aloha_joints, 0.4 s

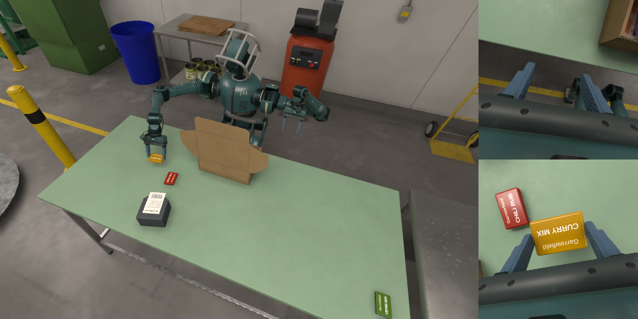R joints 98 37 -89 69 -95 77 -157, 650 -244 911, 39 7 -92, 16 -99 0, 79. L joints 147 99 -95 131 106 -115 36, 277 396 1012, 37 1 -93, 0 -100 -1, 70. Torso joints 247. Base. Camera 1320 473 1857, -64 -23 -74, -36 93 2
[2.561, 1.729, -1.665, 2.292, 1.846, -2.009, 0.624, 0.64, 1.713, 0.643, -1.552, 1.197, -1.654, 1.335, -2.738, 0.72, 0.247, 0.000, 0.000, 0.000]

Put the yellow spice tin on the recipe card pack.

[2.561, 1.729, -1.665, 2.292, 1.846, -2.009, 0.624, 0.64, 1.809, 0.797, -1.523, 1.549, -1.638, 1.473, -2.481, 0.63, 0.247, 0.000, 0.000, 0.000]
